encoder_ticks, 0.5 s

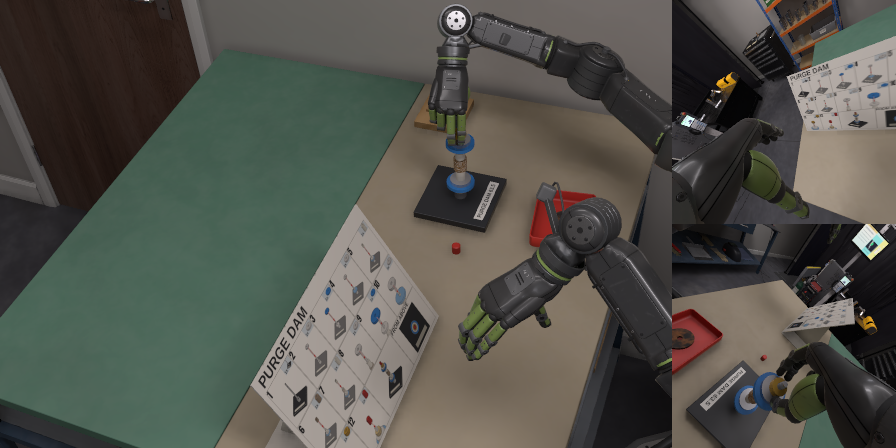R joints 103 78 -81 54 119 -106 -80, 399 -560 197, 1 1 -100, 39 92 2, 30, tips 15 24 125, 24 69 125, 6 70 125, -10 40 66, -22 39 59. L joints 114 22 -70 81 -105 103 -124, 526 75 364, 0 0 -100, -100 0 0, 96, tips 15 12 123, 21 -106 124, 4 -106 125, -13 -107 122, -28 -104 102. Torso joints 400. Base. Camera 838 887 1459, -8 -71 -70, -97 21 -10
3220,2932,1126,2662,3400,844,1135,30,15,24,125,24,69,125,6,70,125,-10,40,66,-22,39,59,3344,2296,1250,2975,858,3214,637,96,15,12,123,21,-106,124,4,-106,125,-13,-107,122,-28,-104,102,400,0,0,2048

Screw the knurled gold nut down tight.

3220,2919,1127,2641,3395,820,1112,30,15,24,124,24,69,125,6,70,125,-10,40,66,-21,39,60,3345,2296,1250,2974,859,3215,636,96,15,12,123,21,-106,124,4,-106,125,-13,-107,122,-28,-104,102,400,0,0,2048
